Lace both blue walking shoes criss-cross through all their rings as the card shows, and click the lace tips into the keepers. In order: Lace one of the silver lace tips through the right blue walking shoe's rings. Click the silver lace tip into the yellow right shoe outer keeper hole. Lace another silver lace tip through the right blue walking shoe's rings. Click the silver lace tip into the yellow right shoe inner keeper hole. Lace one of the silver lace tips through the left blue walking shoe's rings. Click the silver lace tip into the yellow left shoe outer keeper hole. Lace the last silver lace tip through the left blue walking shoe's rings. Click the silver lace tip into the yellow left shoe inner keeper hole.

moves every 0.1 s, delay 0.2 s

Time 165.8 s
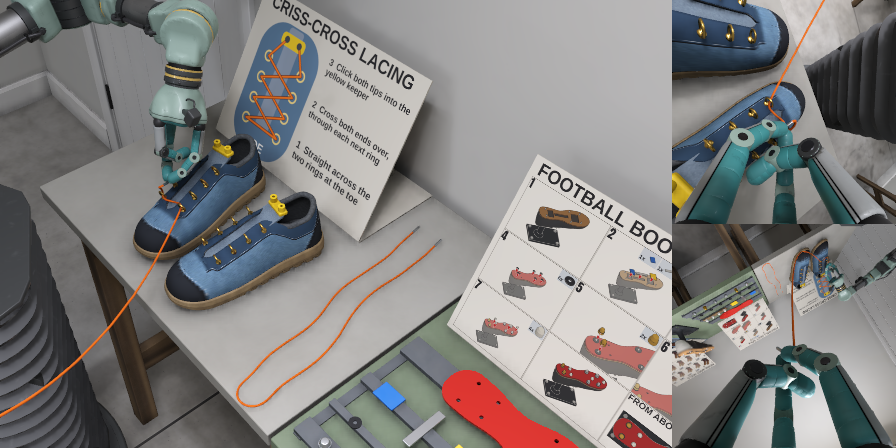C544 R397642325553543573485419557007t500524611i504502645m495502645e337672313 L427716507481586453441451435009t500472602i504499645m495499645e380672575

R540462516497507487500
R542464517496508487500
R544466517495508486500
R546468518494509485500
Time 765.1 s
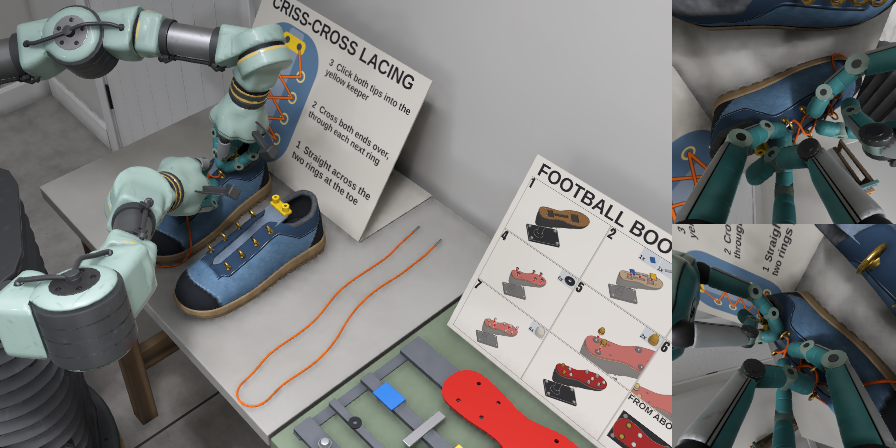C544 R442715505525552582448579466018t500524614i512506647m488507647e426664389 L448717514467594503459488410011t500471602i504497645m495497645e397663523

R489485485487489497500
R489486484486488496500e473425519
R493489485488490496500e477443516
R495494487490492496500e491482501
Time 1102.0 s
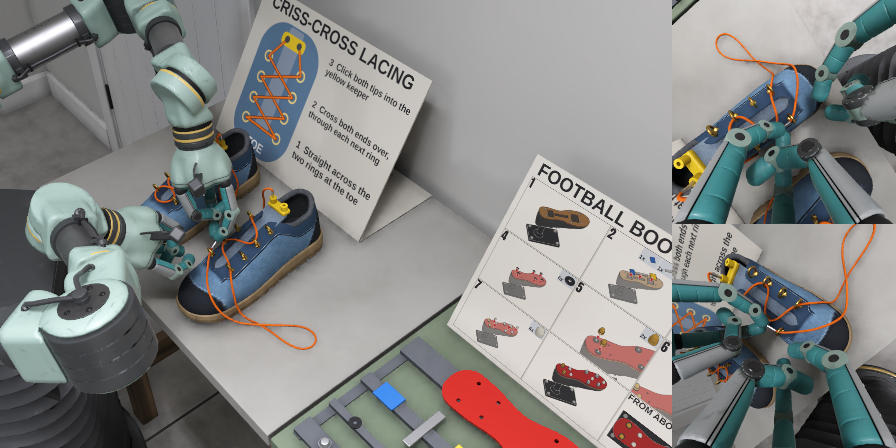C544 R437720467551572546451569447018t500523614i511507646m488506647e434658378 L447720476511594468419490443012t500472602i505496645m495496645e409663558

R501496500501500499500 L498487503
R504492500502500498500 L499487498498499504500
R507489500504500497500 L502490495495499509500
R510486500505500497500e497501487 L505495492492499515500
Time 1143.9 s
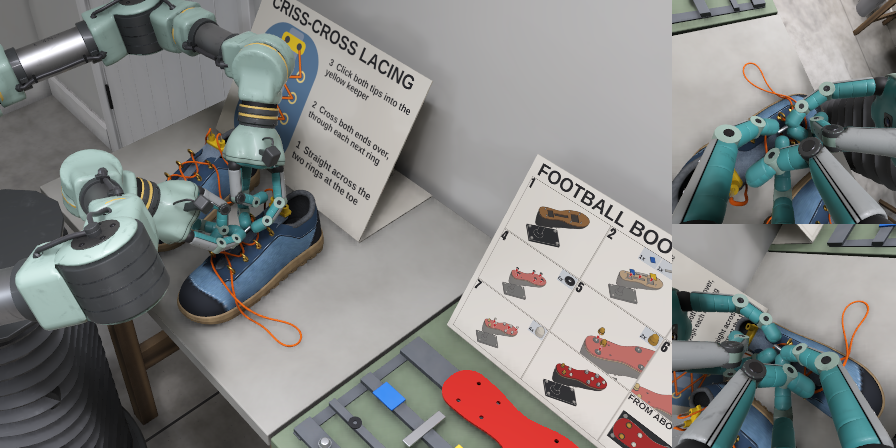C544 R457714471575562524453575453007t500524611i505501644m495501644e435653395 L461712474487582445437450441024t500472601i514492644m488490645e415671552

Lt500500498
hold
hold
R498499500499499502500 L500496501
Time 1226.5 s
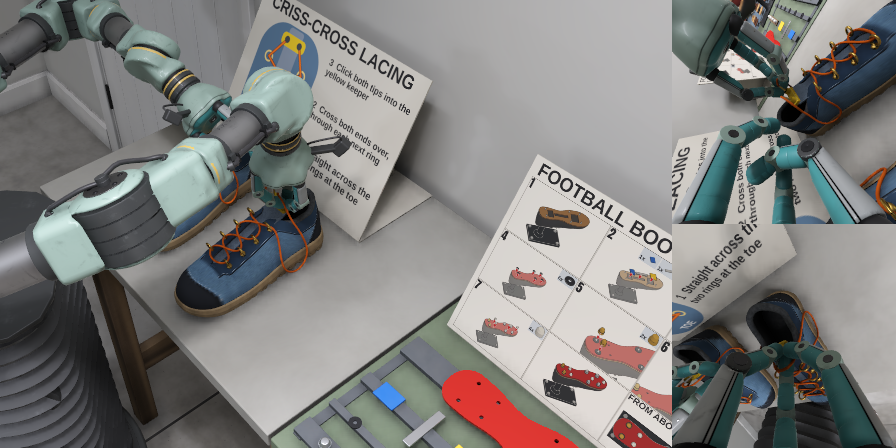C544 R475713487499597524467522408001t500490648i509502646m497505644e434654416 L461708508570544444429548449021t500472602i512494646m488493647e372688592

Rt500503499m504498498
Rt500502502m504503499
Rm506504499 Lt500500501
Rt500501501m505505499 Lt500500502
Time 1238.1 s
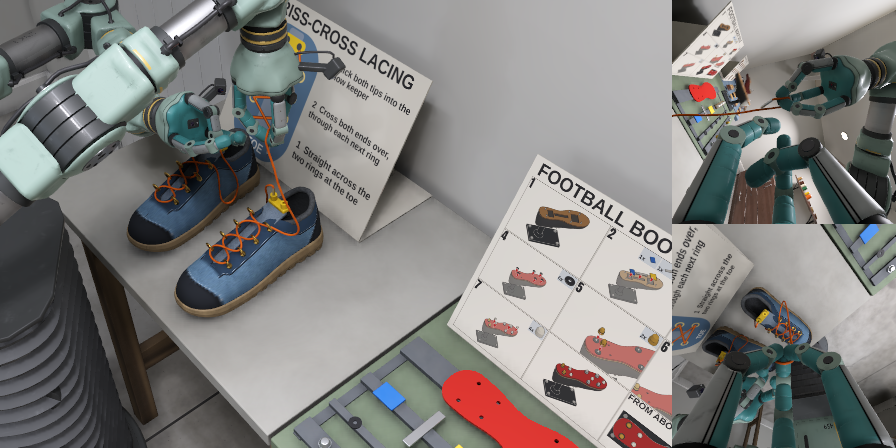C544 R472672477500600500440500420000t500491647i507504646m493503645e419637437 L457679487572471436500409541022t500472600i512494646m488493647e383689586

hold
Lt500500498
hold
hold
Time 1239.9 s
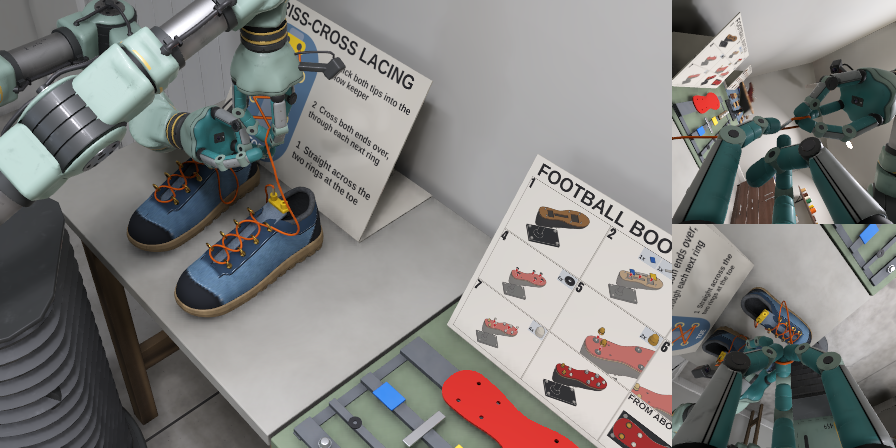C544 R472672477500600500440500420000t500491647i507504646m493503645e419637437 L468682483576471441498409542021t500472600i512494646m488493647e392691580

Lt500499502
Lt500500501
hold
Lt500500498
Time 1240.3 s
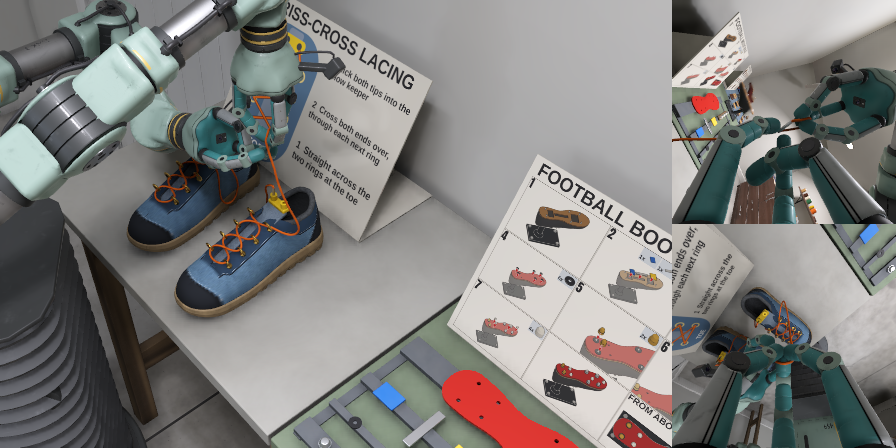C544 R472672477500600500440500420000t500491647i507504646m493503645e419637437 L468682482576471441498409542022t500471602i512494646m488493647e393691579

Lt500500498
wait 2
L498499499t500500501
hold
Lt500500502
hold
L499499499
hold
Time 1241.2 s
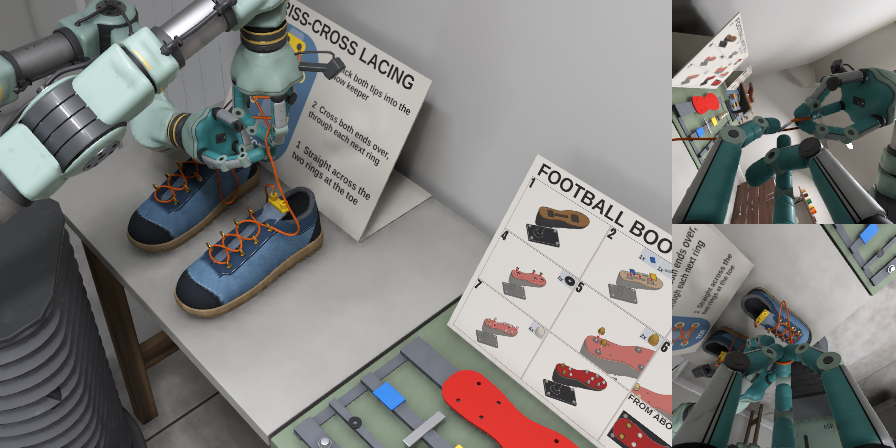C544 R472672477500600500440500420000t500491647i507504646m493503645e419638437 L468682482576471441498409542022t500471602i512494646m488493647e393691579

Lt500500498
hold
Li490505496m510506496
hold
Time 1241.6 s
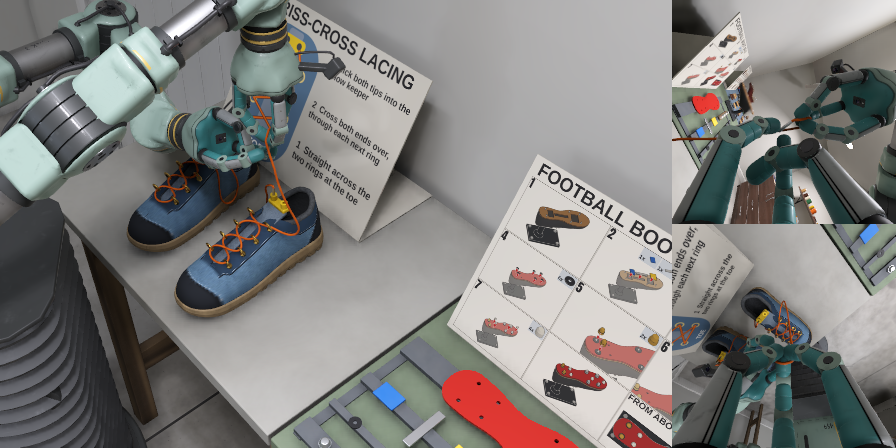C544 R472672477500600500440500420000t500491647i507504646m493503645e419638437 L468682482576471441498409542022t500472602i512494646m488493647e393691579

Li492504497
Lt500500501
Lt500500502
hold
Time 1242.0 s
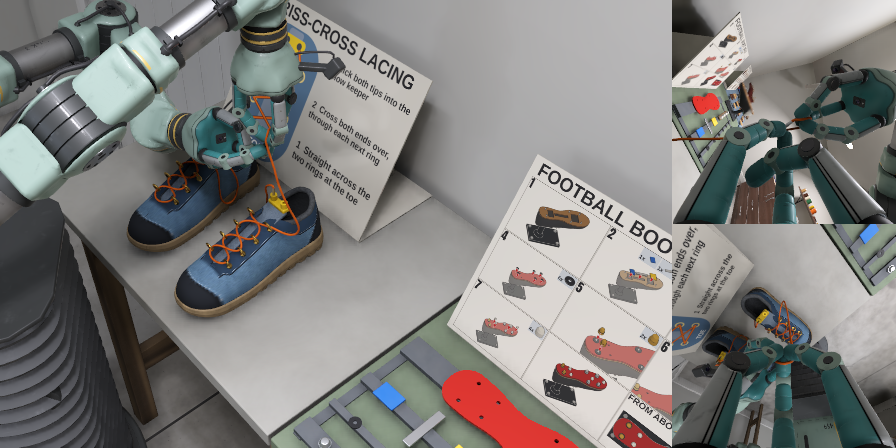C544 R472672477500600500440500420000t500491647i507504646m493503645e419638437 L468682482576471441498409542012t500472601i506498644m494498645e393691579

hold
hold
Lt500500498
Lt500501497
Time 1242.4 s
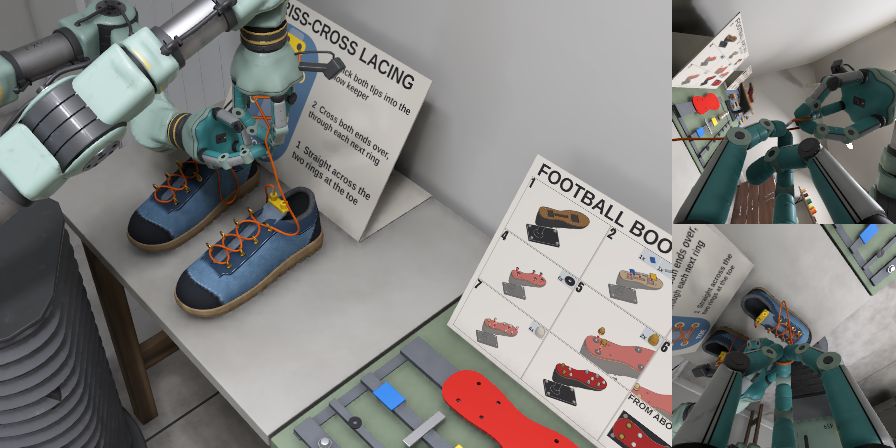C544 R472672477500600500440500420000t500491647i507504646m493503645e419638437 L468682482576471441498409542012t500472603i506498644m494498645e393691579

Lt500501498
hold
hold
Lt500500501
hold
Lt500499502
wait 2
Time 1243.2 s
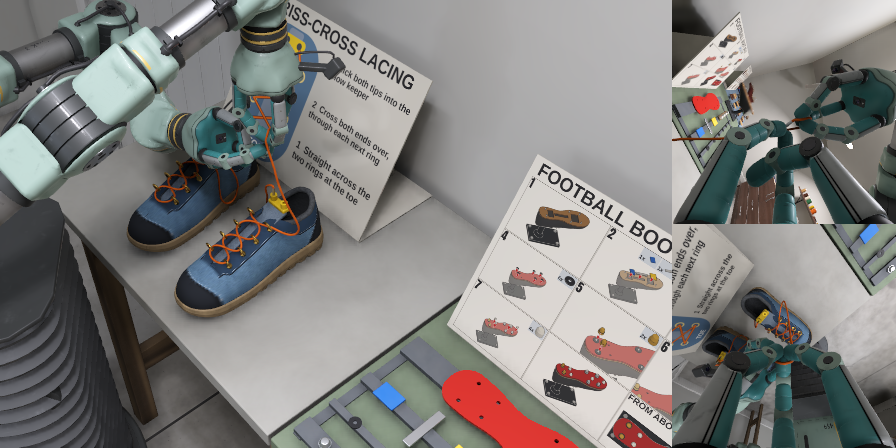C544 R472672477500600500440500420000t500491647i507504646m493503645e419638437 L468682482576471441498409542011t500472601i506498644m494498645e393691579

Lt500500498
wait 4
Lt500500501
hold
Lt500500502
hold
hold
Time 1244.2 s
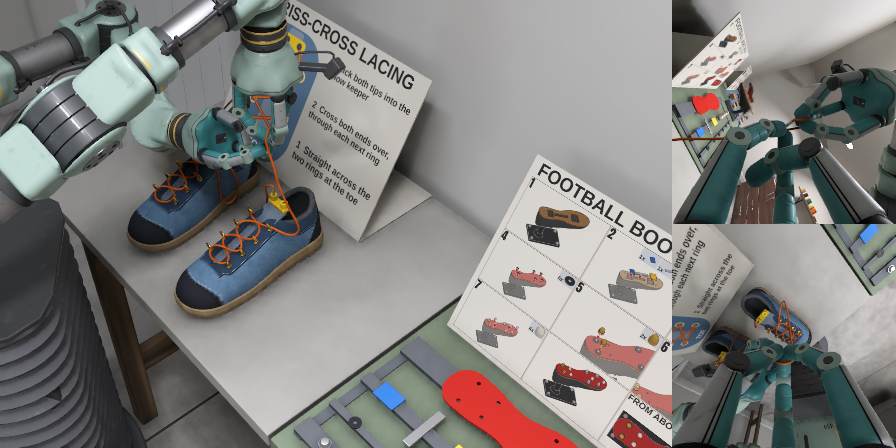C544 R472672477500600500440500420000t500491647i507504646m493503645e419638437 L468682482576471441498409542012t500472601i506498644m494498645e393691579

Lt500500498
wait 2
Li504496502m496496502
hold
Lt500500501
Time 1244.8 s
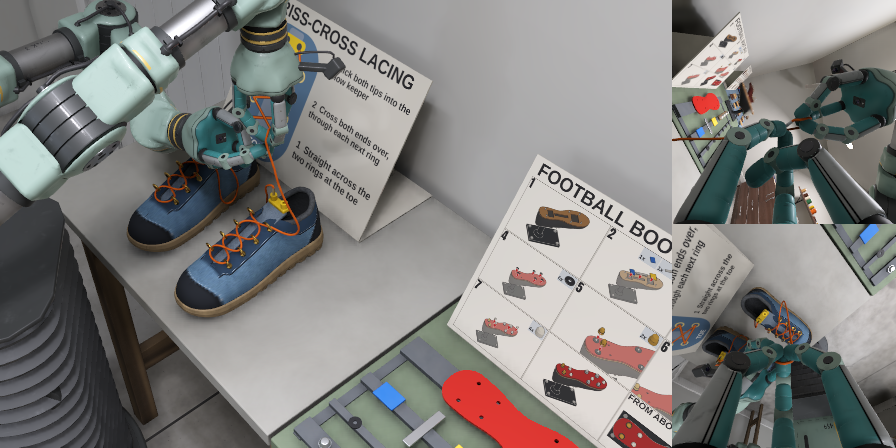C544 R472672477500600500440500420000t500491647i507504646m493503645e419638437 L468682482576471441498409542012t500472600i506498644m494498645e393691579

Lt500500502
Lt500500502
hold
hold
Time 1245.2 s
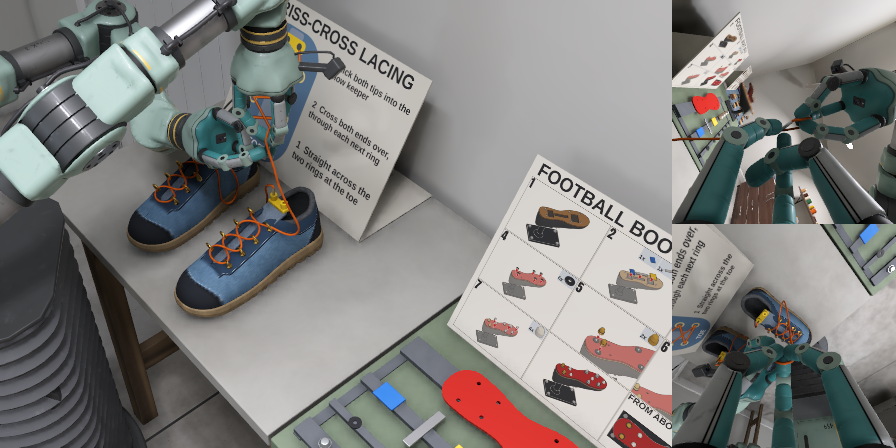C544 R472672477500600500440500420000t500491647i507504646m493503645e419638437 L468682482576471441498409542018t500472601i510495646m490495646e393691579

Lt500500498
hold
hold
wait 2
Lt500500501
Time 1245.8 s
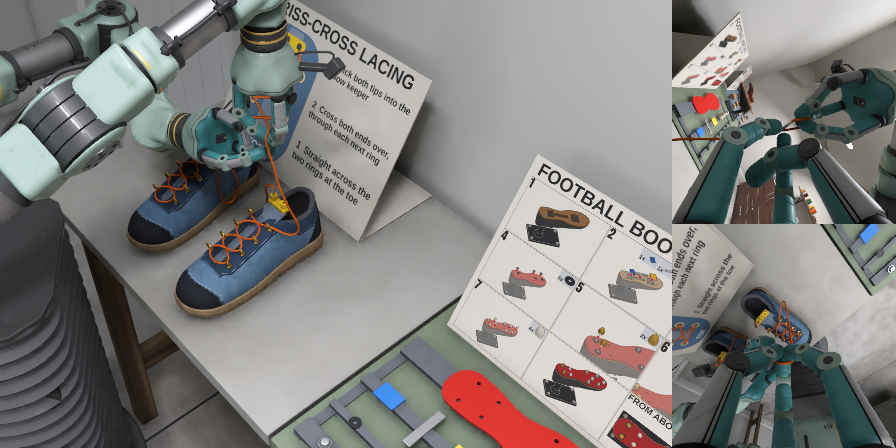C544 R472672477500600500440500420000t500491647i507504646m493503645e419638437 L468682482576471441498409542018t500472600i510494646m490494646e393691579

L499498498
Lt500500502
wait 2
Lt500500498
hold
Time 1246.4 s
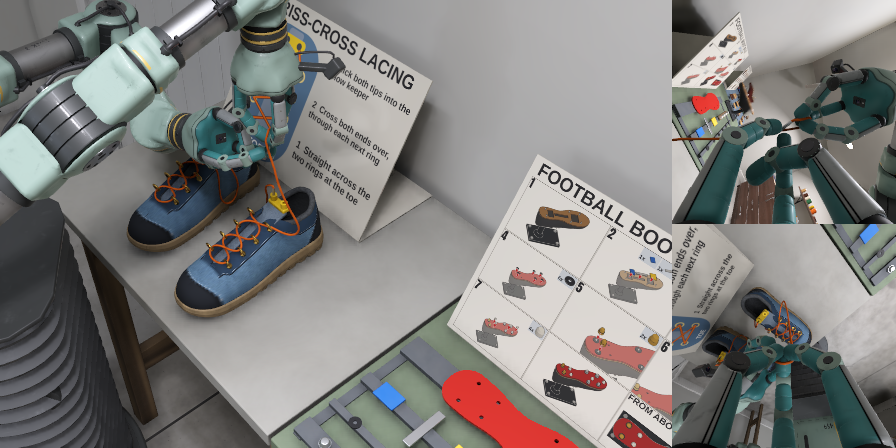C544 R472672477500600500440500420000t500491647i507504646m493503645e419638437 L468682482576471441498409542018t500472602i510494646m490494646e393691579

Lt500501498
Li492504497m508504497
Lm508504496
Lt500500501
Li496502498
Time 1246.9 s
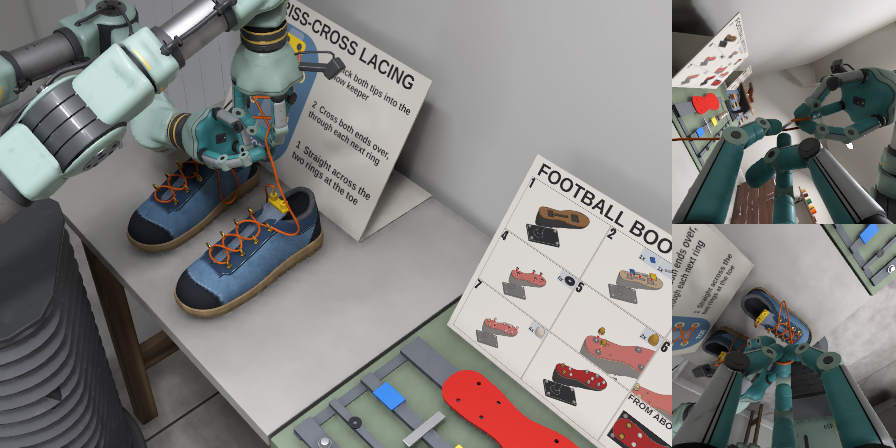C544 R472672477500600500440500420000t500491647i507504646m493503645e419638437 L468682482576471441498409542016t500472600i509495646m491495646e393691579

Lt500499502
Lm504501498
hold
Lt500500498
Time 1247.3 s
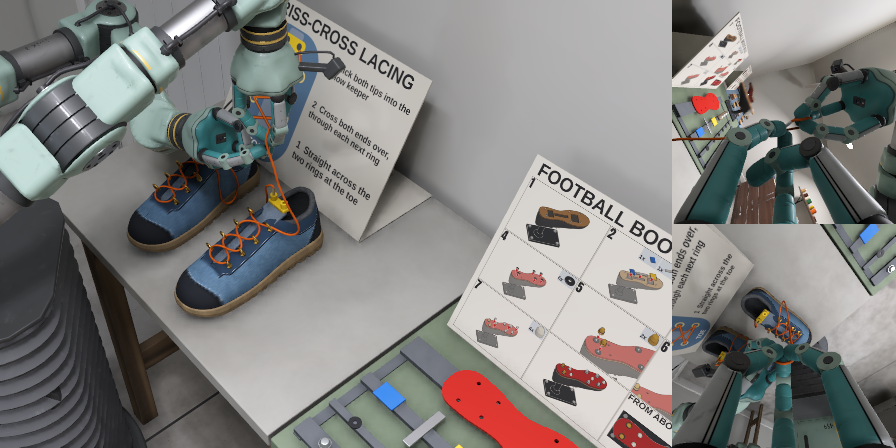C544 R472672477500600500440500420000t500491647i507504646m493503645e419638437 L468682482576471441498409542012t500472601i506498645m494498645e393691579

Lt500501498
hold
hold
hold
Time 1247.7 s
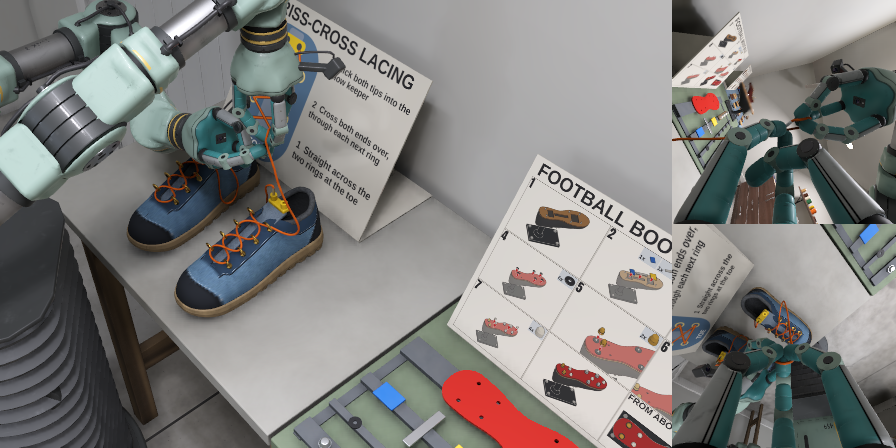C544 R472672477500600500440500420000t500491647i507504646m493503645e419638437 L468682482576471441498409542012t500472601i506498645m493498645e393691579

Lt500500501
Lt500499501
Lt500499502
hold
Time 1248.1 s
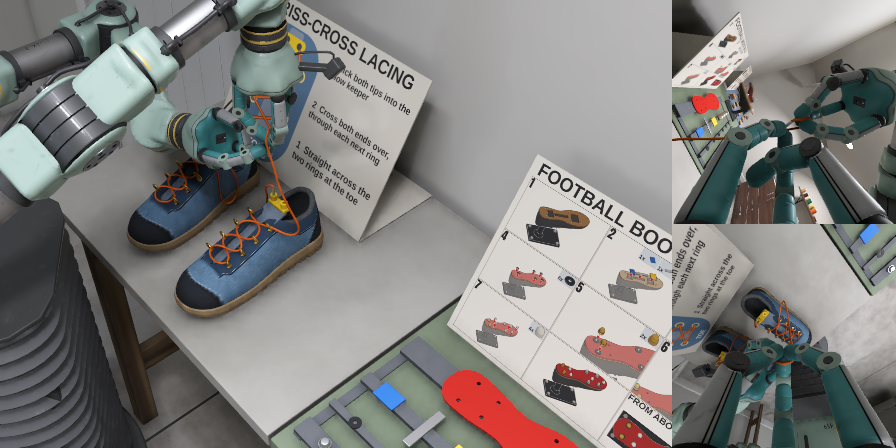C544 R472672477500600500440500420000t500491647i507504646m493503645e419638437 L468682482576471441498409542011t500472600i506498645m493498645e393691579

hold
Lt500501498
hold
hold
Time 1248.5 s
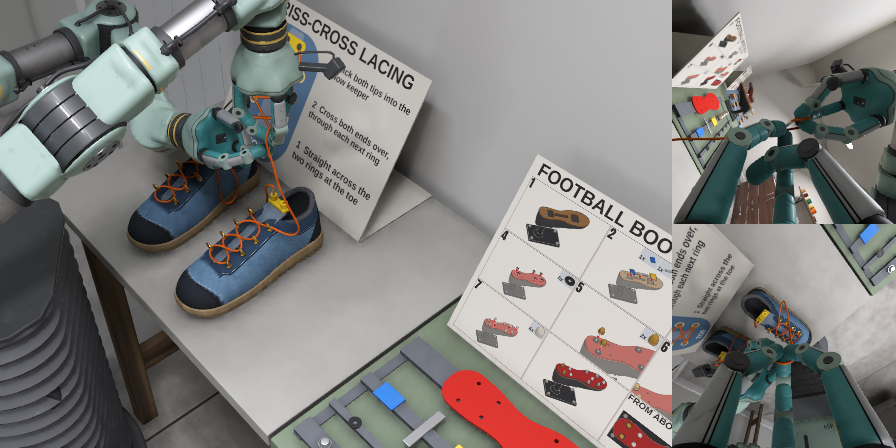C544 R472672477500600500440500420000t500491647i507504646m493503645e419638437 L468682482576471441498409542012t500472602i506498645m493498645e393691579

Li506495502m495495502
hold
Lt500500501
hold
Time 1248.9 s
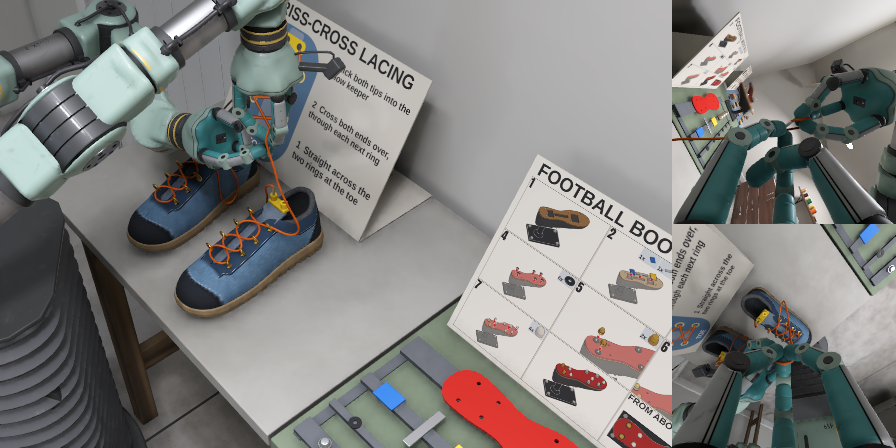C544 R472672477500600500440500420000t500491647i507504646m493503645e419638437 L468682482576471441498409542013t500472600i507497645m493497645e393691579

Lt500499502m499500500
hold
hold
Lt500500498
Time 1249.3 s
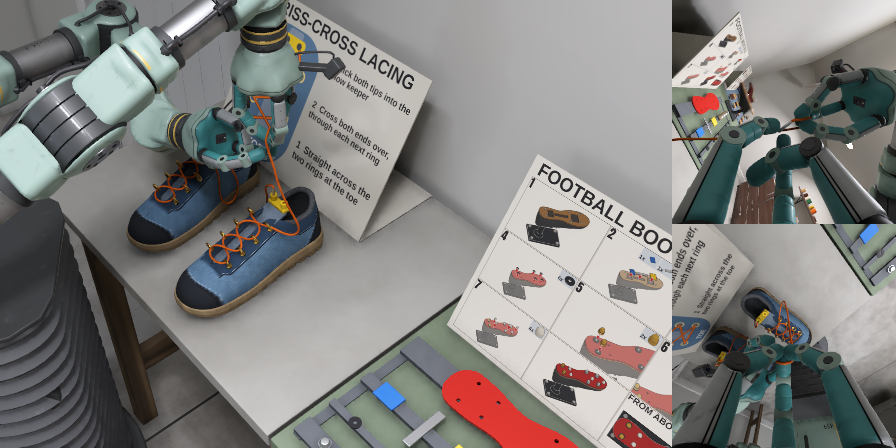C544 R472672477500600500440500420000t500491647i507504646m493503645e419638437 L468682482576471441498409542021t500472602i512493647m489493647e393691579

hold
hold
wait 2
L501498498t500500501
L503498497
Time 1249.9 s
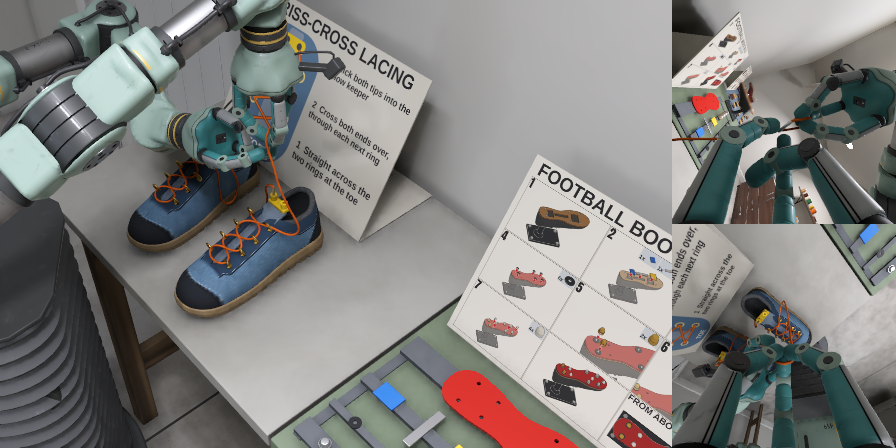C544 R472672477500600500440500420000t500491647i507504646m493503645e419638437 L468682482576471441498409542021t500472600i512493647m488493646e393691579

Lt500500502
L501498497
hold
Lt500500498
